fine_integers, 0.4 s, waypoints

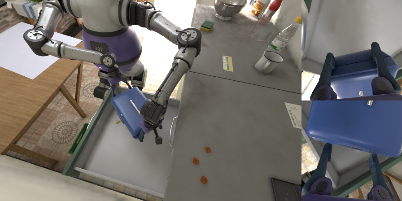R 379 225 152, 33 39 -86, 76 -65 0, 100. L 559 434 158, -1 -1 -100, 76 -65 0, 100. Camera 802 478 790, -55 -12 -82, -26 97 3
37871,22477,15231,-25687,-11836,-7114,10000,55864,43439,15777,28489,13160,-127,9987

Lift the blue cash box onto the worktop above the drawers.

37455,21044,24297,-23002,-12342,-9405,10000,51608,42615,24922,27493,14819,-419,9999
